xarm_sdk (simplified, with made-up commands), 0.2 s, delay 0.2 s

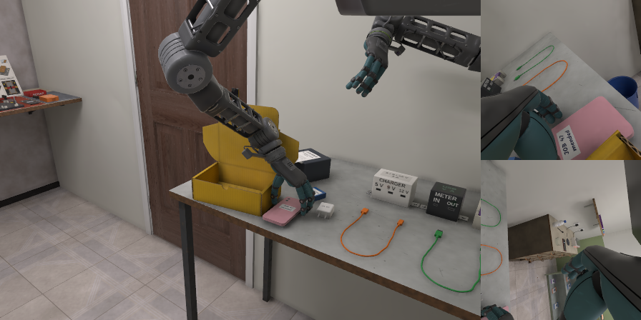R 259 22 356, -3 58 -81, -100 4 6, 96, tips 15 -12 123, 21 106 124, 4 106 125, -13 107 122. L 237 186 25, 1 -1 -100, 62 78 0, 82, tips 15 1 124, 21 -96 126, 4 -95 125, -12 -96 122. Base. Camera -682 371 539, 93 -4 -37, -5 -100 0
right.set_servo_cartesian([259.2, 21.9, 356.3, 175.9, 35.6, -94.5])
right.set_gripper_position(850)
right.move_thumb(14.9, -12.0, 123.1)
right.move_index(21.1, 105.7, 124.2)
right.move_middle(3.9, 106.4, 125.3)
right.move_ring(-12.5, 106.7, 121.6)
left.set_servo_cartesian([236.8, 186.5, 24.6, 180.0, 0.6, 141.5])
left.set_gripper_position(724)
left.move_thumb(15.0, 1.2, 124.0)
left.move_index(21.0, -95.7, 125.7)
left.move_middle(4.0, -95.4, 125.4)
left.move_ring(-12.4, -95.8, 121.6)
base.move(0.0, 0.0, 0.0)

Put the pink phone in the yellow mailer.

right.set_servo_cartesian([259.3, 21.7, 356.4, 175.9, 35.6, -94.5])
right.move_ring(-12.6, 106.7, 121.6)
left.set_servo_cartesian([236.8, 186.5, 17.6, 179.9, 0.7, 141.5])
left.move_thumb(15.1, 1.4, 124.0)
left.move_index(21.0, -96.3, 125.0)
left.move_middle(4.0, -94.6, 125.4)
left.move_ring(-12.5, -96.3, 121.7)
base.move(0.0, -0.2, 0.0)
